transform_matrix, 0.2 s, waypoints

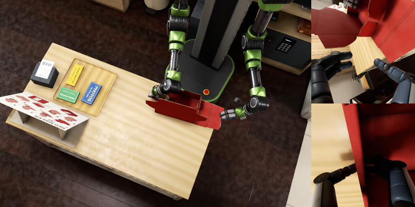R 576 -53 791, 8 8 -99, -24 97 6, 3, tips 0 -13 126, 12 7 128, -12 7 129. L 515 304 886, 60 -65 -46, -33 33 -89, 45, tips 0 31 130, 12 -31 131, -12 -30 131. Base. Camera 1128 227 2548, -28 -16 -95, -52 85 1
right matrix: -0.967 -0.241 0.079 0.576 -0.235 0.969 0.080 -0.053 -0.096 0.059 -0.994 0.791; gripper: 0.003; thumb: 0.000 -0.013 0.126; index: 0.012 0.007 0.128; middle: -0.012 0.007 0.129
left matrix: -0.729 -0.328 0.602 0.515 -0.685 0.329 -0.650 0.304 0.015 -0.886 -0.464 0.886; gripper: 0.045; thumb: 0.000 0.031 0.130; index: 0.012 -0.031 0.131; middle: -0.012 -0.030 0.131
base: 0.000 0.000 0.000

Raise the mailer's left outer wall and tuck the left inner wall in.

right matrix: -0.972 -0.234 0.036 0.577 -0.216 0.939 0.267 -0.057 -0.097 0.252 -0.963 0.790; gripper: 0.000; thumb: 0.000 -0.004 0.121; index: 0.012 0.000 0.125; middle: -0.012 -0.004 0.123
left matrix: -0.956 -0.103 0.274 0.484 -0.277 0.626 -0.729 0.310 -0.097 -0.773 -0.627 0.852; thumb: 0.000 0.032 0.131
base: 0.000 0.000 0.001
